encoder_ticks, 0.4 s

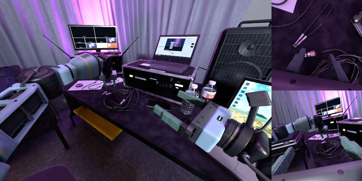R joints 82 9 -36 120 -121 48 -3, 494 96 236, 27 96 8, 96 -27 0, 110. L joints 141 52 -102 52 83 -79 44, 680 580 83, 26 24 -94, 69 -72 1, 53. Torso joints 222. Head 34 28. Camera 245 51 397, 73 50 -48, 56 -83 0
2984,2147,1642,3418,675,2596,2014,110,3652,2642,893,2641,2993,1154,2548,53,222,2439,2372

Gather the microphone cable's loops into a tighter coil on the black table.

2989,2146,1643,3419,674,2600,2018,110,3728,2683,881,2693,3018,1122,2211,72,219,2437,2372
